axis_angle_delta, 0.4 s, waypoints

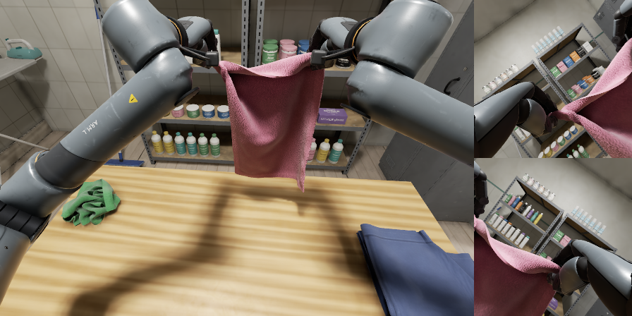R 628 -168 1332, 57 6 -82, 82 3 57, 0, tips 19 45 120, 25 62 125, 6 61 125, -13 53 121. L 647 64 1330, 56 -14 -82, -80 18 -58, 0, tips 15 -45 121, 24 -58 124, 6 -55 124, -13 -51 121. Base. Head 0 42. Camera 134 0 1507, 74 0 -67, 0 -100 0

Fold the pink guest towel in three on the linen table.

right position: 0.1 -0.1 0.3; rotation: -0.93 -0.17 0.32 1.9; thumb: 0.2 1.9 -0.9; index: -0.2 -1.9 -0.7; middle: 0.0 -1.1 -0.5; ring: 0.0 0.1 0.0
left position: 0.1 -0.1 -0.1; rotation: 0.61 -0.12 0.78 0.3; thumb: 0.6 -2.1 -1.0; index: -0.2 1.7 -0.8; middle: 0.0 0.6 -0.3; ring: 0.0 -0.1 0.0
base: 0.0 0.0 0.0
head: 0.1 0.1
